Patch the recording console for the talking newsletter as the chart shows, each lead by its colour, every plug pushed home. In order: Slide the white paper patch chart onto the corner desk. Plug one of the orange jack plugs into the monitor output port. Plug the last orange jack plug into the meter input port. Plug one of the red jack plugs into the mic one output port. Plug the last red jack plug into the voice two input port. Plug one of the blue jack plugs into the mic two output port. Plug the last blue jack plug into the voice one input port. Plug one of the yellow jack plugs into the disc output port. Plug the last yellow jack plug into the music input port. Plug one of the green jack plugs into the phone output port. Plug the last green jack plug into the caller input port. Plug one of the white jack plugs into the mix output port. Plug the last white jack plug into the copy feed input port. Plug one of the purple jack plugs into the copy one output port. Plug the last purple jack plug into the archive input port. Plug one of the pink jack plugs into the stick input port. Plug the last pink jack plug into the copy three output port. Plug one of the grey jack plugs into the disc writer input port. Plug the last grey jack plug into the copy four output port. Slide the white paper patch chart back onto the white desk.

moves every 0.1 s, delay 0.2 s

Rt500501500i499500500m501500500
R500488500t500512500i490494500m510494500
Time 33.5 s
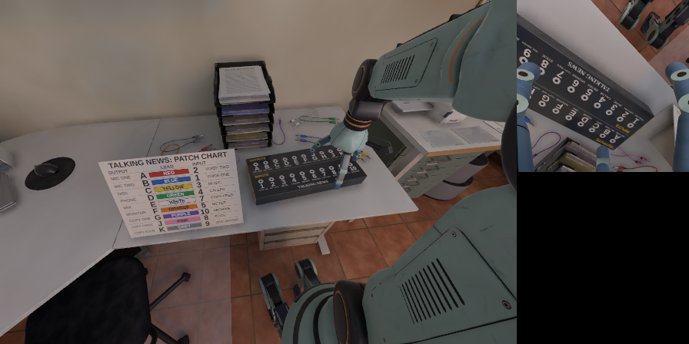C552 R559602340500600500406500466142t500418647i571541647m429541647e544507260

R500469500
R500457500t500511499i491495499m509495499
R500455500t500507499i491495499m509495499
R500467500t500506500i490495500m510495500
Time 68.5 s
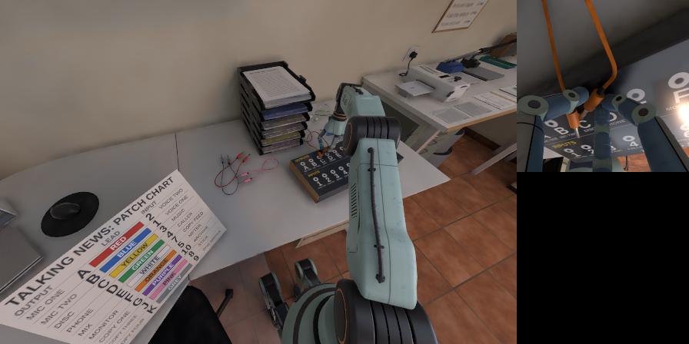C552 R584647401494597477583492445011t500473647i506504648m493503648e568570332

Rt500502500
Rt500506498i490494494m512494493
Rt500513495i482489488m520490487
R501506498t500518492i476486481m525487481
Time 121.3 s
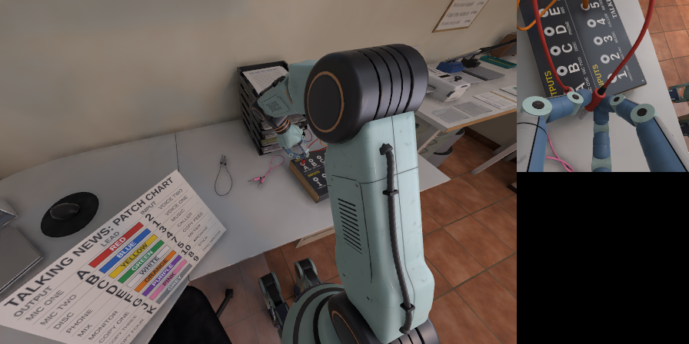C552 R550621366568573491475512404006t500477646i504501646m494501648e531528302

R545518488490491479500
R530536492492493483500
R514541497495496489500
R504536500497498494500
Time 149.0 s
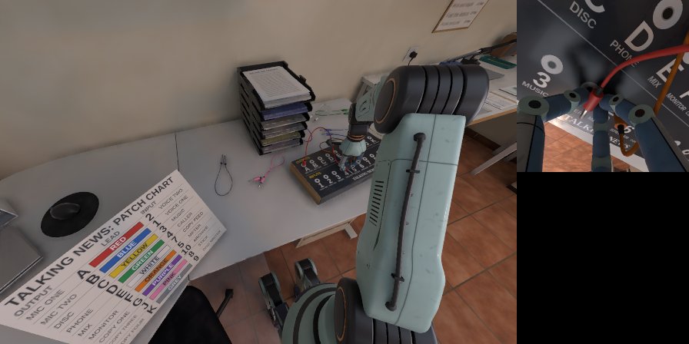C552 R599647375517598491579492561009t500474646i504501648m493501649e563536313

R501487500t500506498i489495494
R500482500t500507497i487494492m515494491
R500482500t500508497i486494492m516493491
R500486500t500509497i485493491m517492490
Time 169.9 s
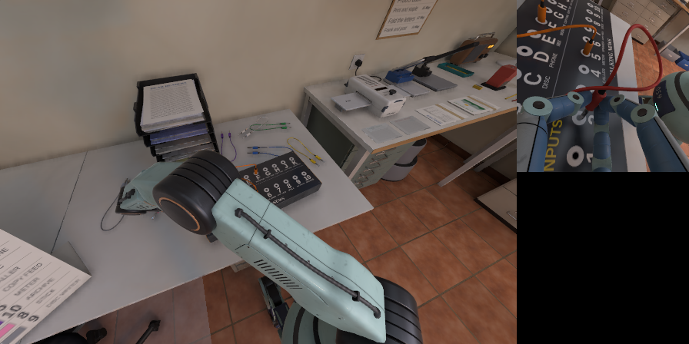C552 R465637321588545517520499402006t500478646i504502646m493502648e477558287

R502504500
R501504500
R500505500
R499507500
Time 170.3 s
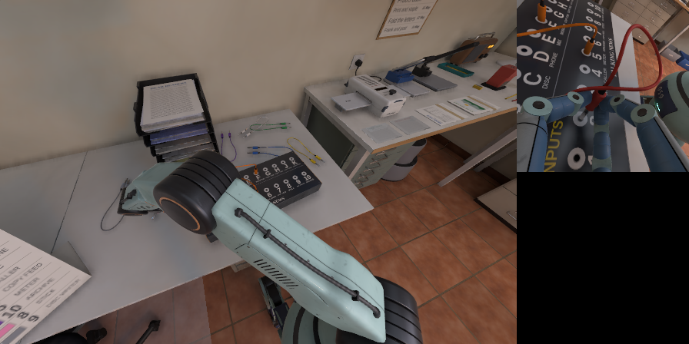C552 R466639321588545518520500402006t500478646i504502646m493502648e477559287

R497505500
R496503499
R495501499
R495501499m521490486
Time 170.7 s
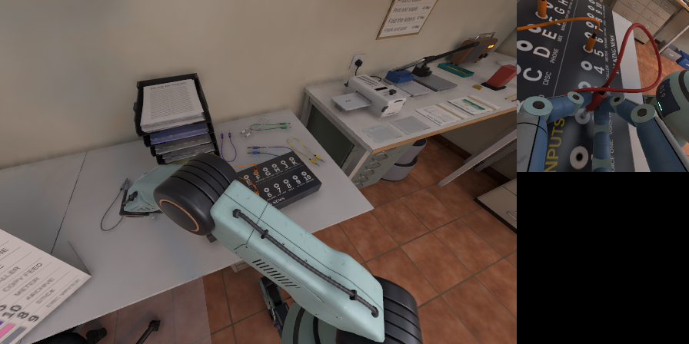C552 R465641321588544518520500402006t500478646i504502646m493502648e476561287

R497502499
R499503500
R499504500
R500505500i483491488
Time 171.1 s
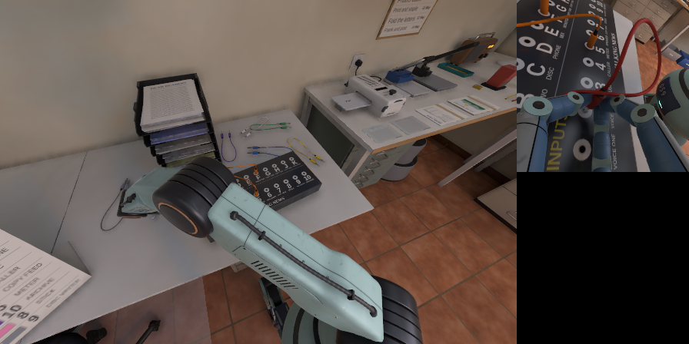C552 R464642321588544518520500402006t500478646i504501646m494501648e475562287

Rt500514494i480490486m523489484
Rt500516493i479489484m524488482
Rt500511496i483491489m519491487
Rt500507497i489494493m514494491
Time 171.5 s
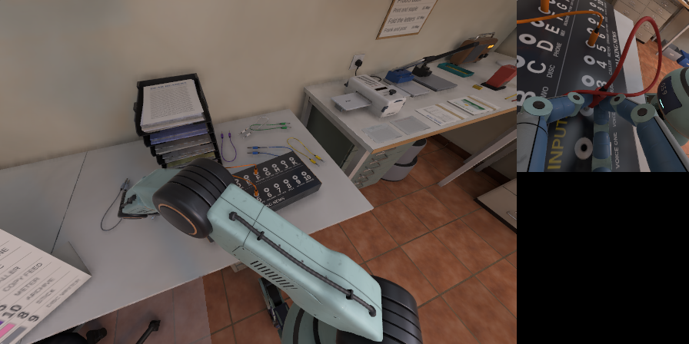C552 R464643321588544518520500402005t500479646i504501646m494501648e475563287

Rt500504499i492496496m511496494
Rt500504499i497499497m506499496
Rt500503500i506504499m496505498
Rt500502500i512508500m490508499
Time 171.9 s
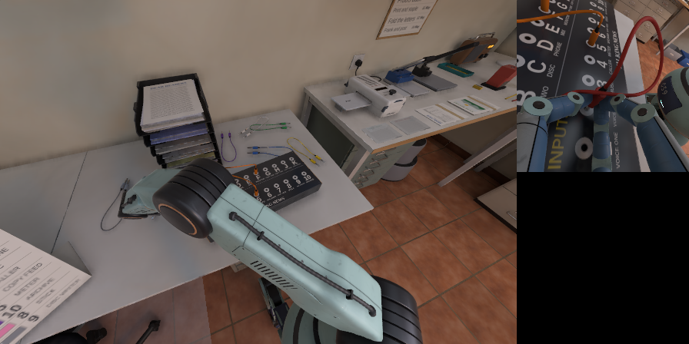C552 R464643321588545518520500402007t500478646i505502647m494501648e475563287

Ri512507500m489508499
Rt500501500i511506501
Ri508505501
Rt500502500
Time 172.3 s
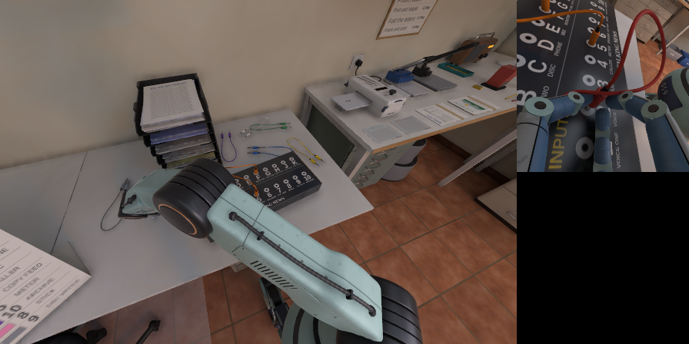C552 R464643321588545518520500402021t500479647i514508646m485508646e475563287

R501501500499500502500i502501500m497502501
R502500500498501508500i499499500
R503498500497501514500m497502502
R504497500496500520500
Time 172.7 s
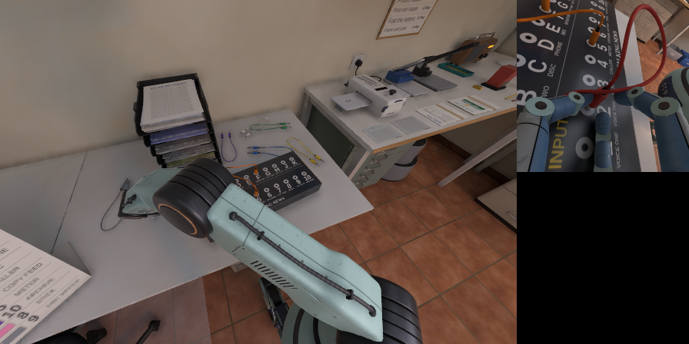C552 R464643321587547518520500402026t500479647i520511646m484510645e476560287

R505497501495500524500i499499500m499500500
R506496502494500527500t500503499m501499499
R506497503494500529500
R506495503494501530500
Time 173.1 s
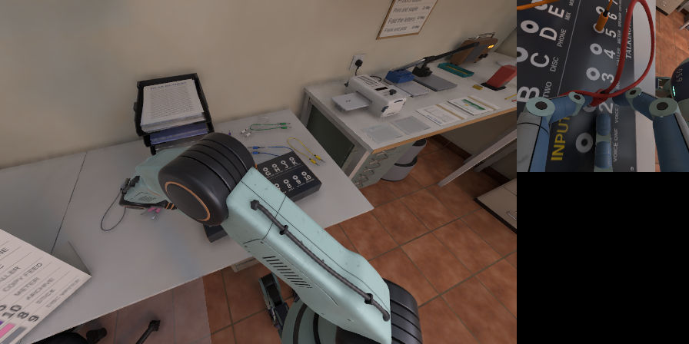C552 R464643321568572514520500402027t500479647i518510646m481511647e489542287

R506493503493501530500
R505493504493500528500
R504493504494500526500i501500501
R503493503495501523500
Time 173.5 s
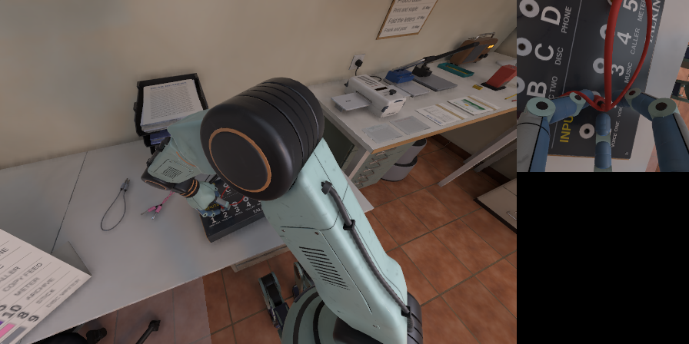C552 R465641323531595506520500402024t500480647i517510646m482510646e508526285

R503494503496501519500
R502496503498500511500
Rt500499500i501499500
hold
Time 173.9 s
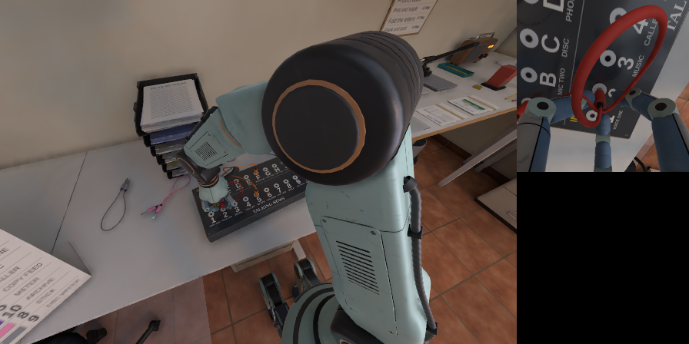C552 R465639324501600500519499402024t500481646i518511647m482510646e519520284

hold
hold
hold
Ri500499499
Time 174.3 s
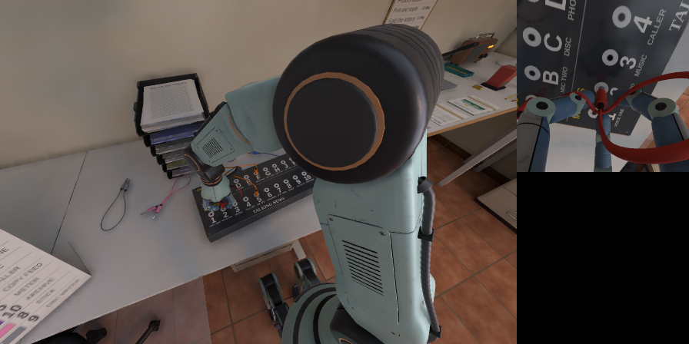C552 R465639324500600499520499402025t500480646i518510647m482510646e519520283

Rt500499500
hold
hold
R501496502t500504500i496498500m503498500
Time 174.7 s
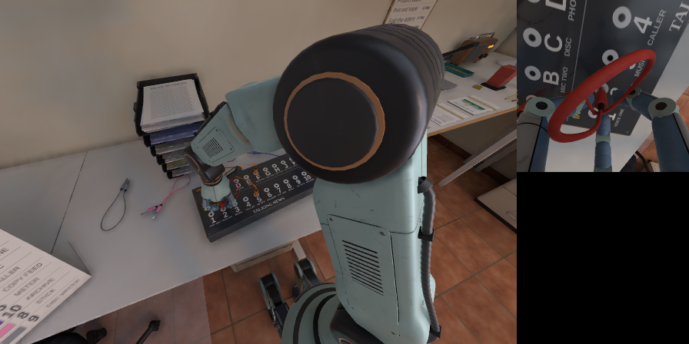C552 R466639324500600499520500402025t500480646i518510646m482510646e519520283

R501493504501500500500
Rt500504500m503498500
Rt500505500i496497500m504498500
Rt500505500i496497500m504498500
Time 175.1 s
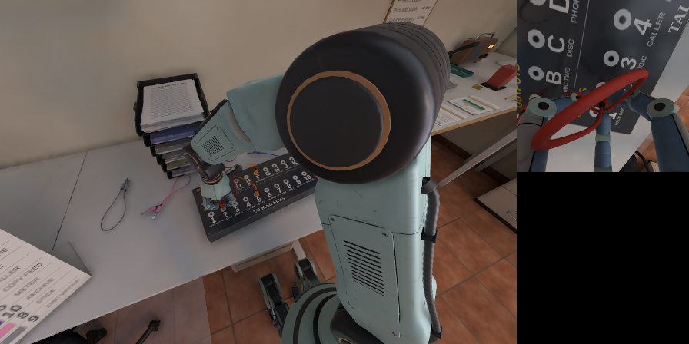C552 R466637325500600500520500402019t500483646i515509647m484509646e520519283

Rt500505500m504498500
R500500499t500505500i495497500m504498500
R499502498t500505500i495497500m499500500
R499506499t500506500i495497500m499500500
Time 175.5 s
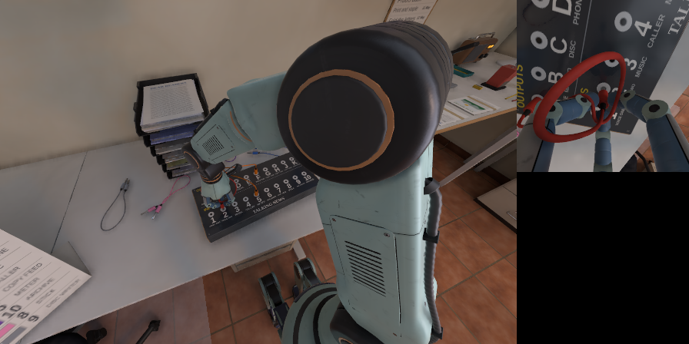C552 R466637325500600500520500402011t500487647i512507647m488507647e520519283

R500511500t500502499i497498498m502499499
R500513500t500507496i491494494m509494496
R500514499m510494496
R500514499
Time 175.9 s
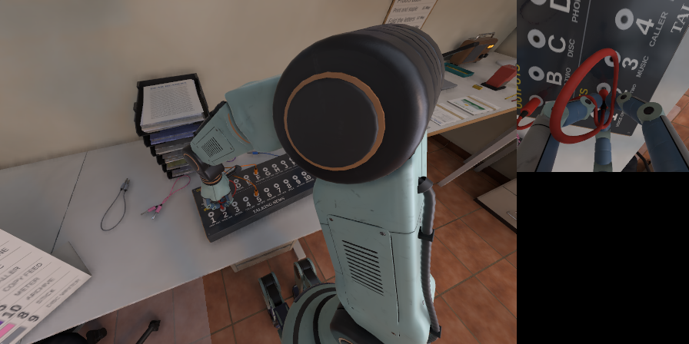C552 R465639325500600500520501402008t500490647i509507647m488507646e518520284

R500511500
hold
R501507500
hold
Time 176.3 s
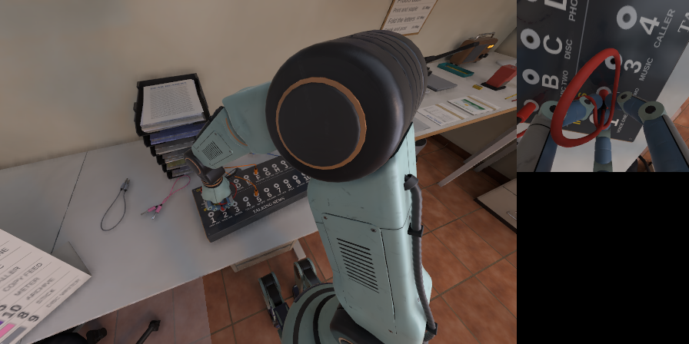C552 R465642325499600500520501402007t500490646i510506647m489507646e517521285

hold
Rt500505498i493495496m507496497
R500506500t500497499i500500498m500500498
R500504500t500489500i508504500m493504500
R500502500t500486500i511506500m490505500
R500497500t500487501i511506501m490506502
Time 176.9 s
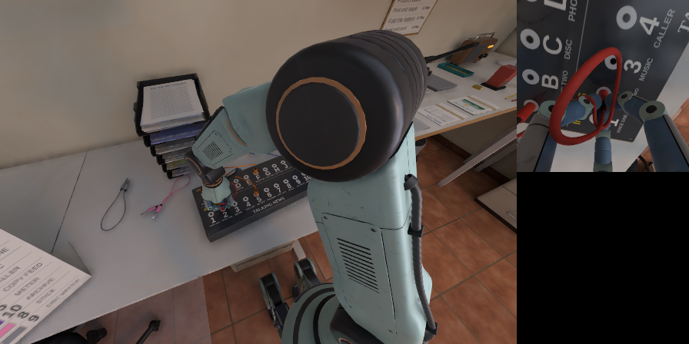C552 R465642325500600500520500402011t500487646i511507646m488507645e517521285

R500491500t500490501m494503501
R500487500t500494500i502501500m498501500
R500486500t500496500
R500490501t500498500
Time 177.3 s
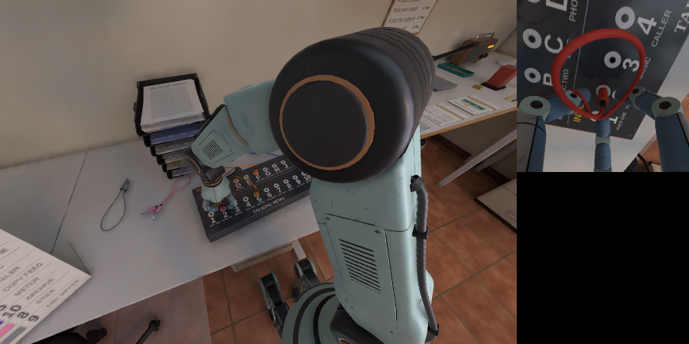C552 R465639324500600500520500402034t500474647i521512647m479512647e519520284

Rt500504499i494496498m506497498
R500500500t500514496i485491493m516491493
Rt500503500i501500500m499501500
Ri505503502m495503502
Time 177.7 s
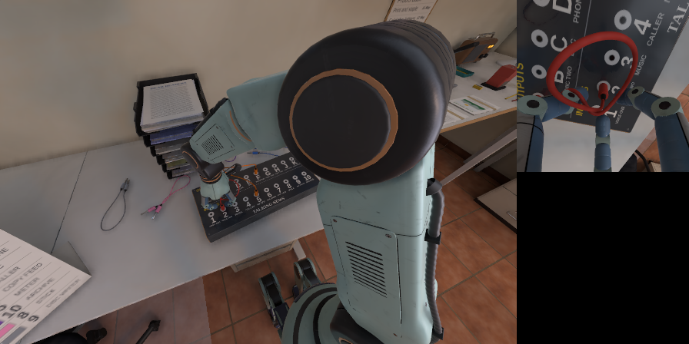C552 R465636325500600500520500402024t500477645i516509645m484509645e520519283

Rt500494503
Rt500498501
Rt500482500i512507500m488507500
Rt500476501i515509502m484509502
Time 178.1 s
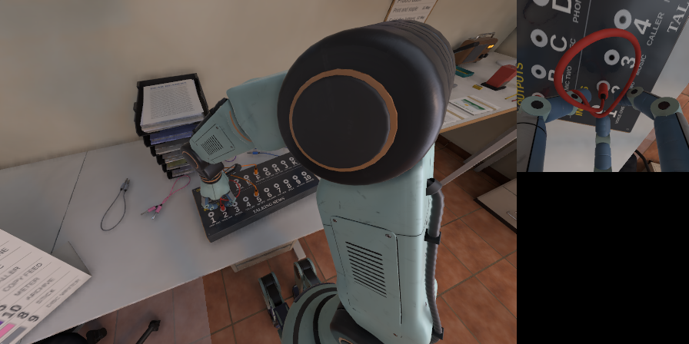C552 R465636325500600500520500402031t500476647i520511647m480512646e520519283

Rt500476501i516509502m484509502
Rt500481500i517510501m483510501
Rt500489499i515509499m485509499
Ri512507498m488507498
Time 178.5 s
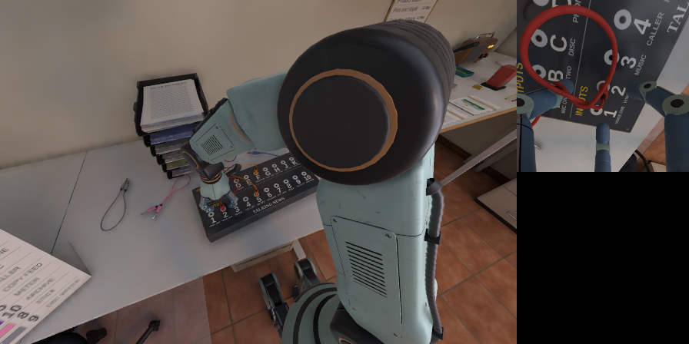C552 R465636325500600500520500402074t500450648i537521648m463521648e520519283

hold
hold
hold
hold
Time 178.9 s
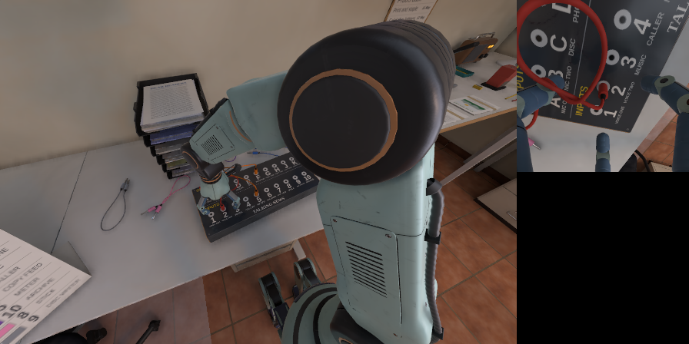C552 R465636325500600500520500402096t500444647i548528647m451528646e520519283

R500491500
R500482500
R500475500
R500471500
R500468500
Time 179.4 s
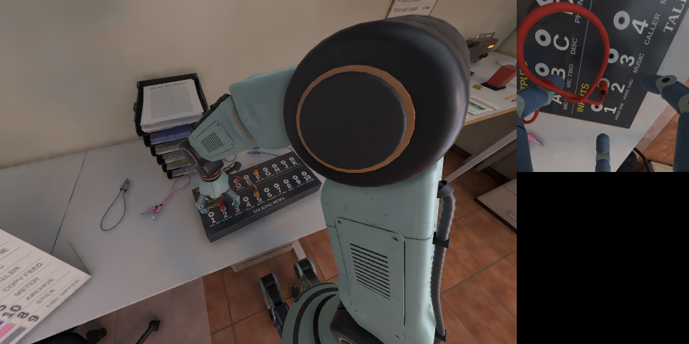C552 R465631325500600500520500402096t500444647i549528647m451528646e522517280

R500467500
R500468500
R500469500
R500474500
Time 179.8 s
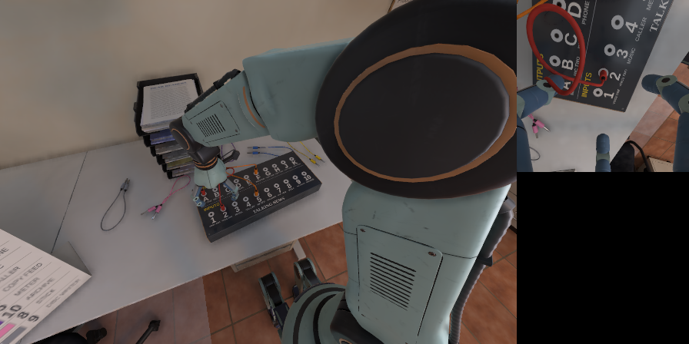C552 R465617325500600500520500402097t500444647i549528647m451528646e527514276

R500480500
R500488500
hold
hold
